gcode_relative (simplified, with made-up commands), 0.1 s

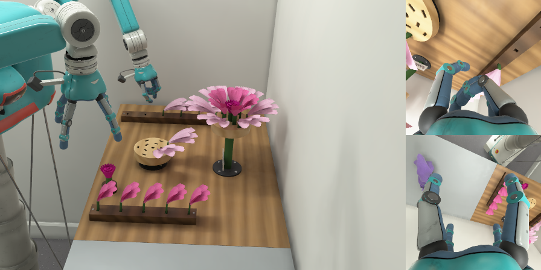R 511 -152 447, 0 0 -100, 0 100 0, 126, tips 0 -73 123, 72 0 123, 0 72 123, -72 0 123. L 256 527 150, 28 4 -96, -95 -14 -28, 0, tips 0 -23 80, 18 0 123, 0 6 96, -18 0 123. Base. Camera 1065 -817 946, -35 78 -52, 90 43 4

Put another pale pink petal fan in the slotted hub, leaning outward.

T2 G91 G1 X-6.9 Y20.0 Z-13.0 A0.0 B0.2 C3.7 S0.0
